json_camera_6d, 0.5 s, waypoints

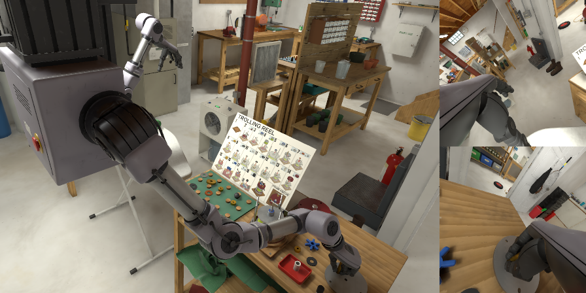R 391 399 942, -7 86 51, 99 11 -5, 3, tips 15 34 124, 21 51 125, 5 53 125, -11 40 61, -27 38 56. L -236 -376 1368, -7 86 51, -73 30 -62, 96, tips 15 12 123, 26 -105 124, 5 -106 125, -16 -106 122, -40 -102 103. Base. Camera 805, 7 -86 -51
{"right": {"position": [0.391, 0.399, 0.942], "rotation": [0.094, -0.499, 0.862, 0.993, 0.107, -0.047], "gripper": 0.003, "thumb": [0.015, 0.034, 0.124], "index": [0.021, 0.051, 0.125], "middle": [0.005, 0.053, 0.125], "ring": [-0.011, 0.040, 0.061], "little": [-0.027, 0.038, 0.056]}, "left": {"position": [-0.236, -0.376, 1.368], "rotation": [0.683, 0.414, -0.602, -0.727, 0.304, -0.616], "gripper": 0.096, "thumb": [0.015, 0.012, 0.123], "index": [0.026, -0.105, 0.124], "middle": [0.005, -0.106, 0.125], "ring": [-0.016, -0.106, 0.122], "little": [-0.040, -0.102, 0.103]}, "base": [0.000, 0.000, 0.000]}

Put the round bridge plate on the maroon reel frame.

{"right": {"position": [0.393, 0.381, 0.930], "rotation": [0.095, -0.499, 0.862, 0.993, 0.107, -0.047], "gripper": 0.000, "thumb": [0.016, 0.048, 0.119], "index": [0.020, 0.043, 0.122], "middle": [0.005, 0.046, 0.122], "ring": [-0.011, 0.041, 0.056], "little": [-0.027, 0.039, 0.052]}, "left": {"position": [-0.236, -0.375, 1.368], "rotation": [0.682, 0.414, -0.602, -0.728, 0.303, -0.615], "gripper": 0.096, "thumb": [0.015, 0.012, 0.123], "index": [0.026, -0.105, 0.124], "middle": [0.005, -0.106, 0.125], "ring": [-0.016, -0.106, 0.122], "little": [-0.040, -0.102, 0.103]}, "base": [0.000, 0.000, 0.000]}
